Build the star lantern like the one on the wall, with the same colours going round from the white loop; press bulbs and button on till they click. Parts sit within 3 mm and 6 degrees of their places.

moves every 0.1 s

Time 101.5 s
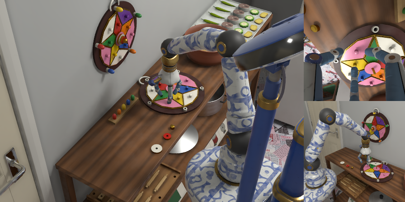C543 R512819601500600503491497600053t500465646i530517646m471517646e560714549

R485500430498505500500t500500501i501501501m499501501
R485500430498505499500
R485501430498505499500t500499501
R485502431498504500500
R486506437499503500500m499500500
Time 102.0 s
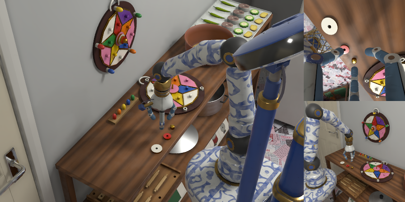C543 R504819564500600501499499600054t500465647i530518647m470518647e561709530

R488508445499503500500
R491508460
R494507476498501500500
R497504489
R499501496
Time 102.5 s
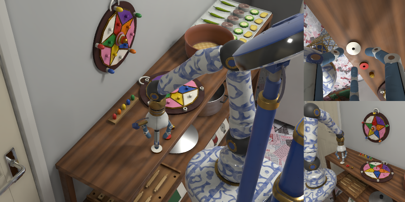C543 R500823546500600500502500600055t500465647i530518647m469518647e559708526

hold
hold
hold
hold
R500511500
R500522499
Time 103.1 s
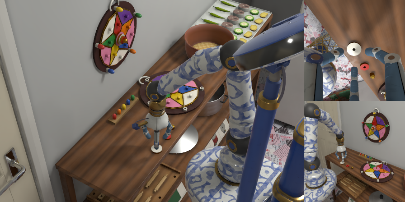C543 R500823545500600500502500600055t500465647i530518647m469518647e558709528

R499525499
R500521499
R501514500e493505511
R501509501t500503500i497498500m503498500
R500505500t500504499i496497499m505497499
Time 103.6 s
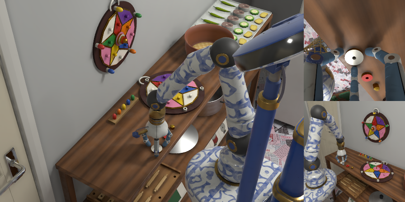C543 R500834545500600500502500600054t500465647i530518647m469517647e553711534

R500503500t500505498i494496498m507496498
R500504500t500505498i494496498m507496498
Rt500503499i495497499
Rt500502500
Ri497499500
Rt500502500m503498500
Ri497498500
hold
Rt500502500m504498500
hold
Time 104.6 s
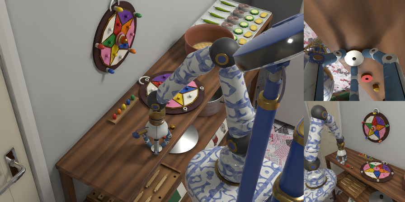C543 R500835545500600500502500600041t500471646i525514645m475514645e553711534

R500498499
R500492499t500503499i497498499
R501480504m504497499
R503466511i496498499
R505464526
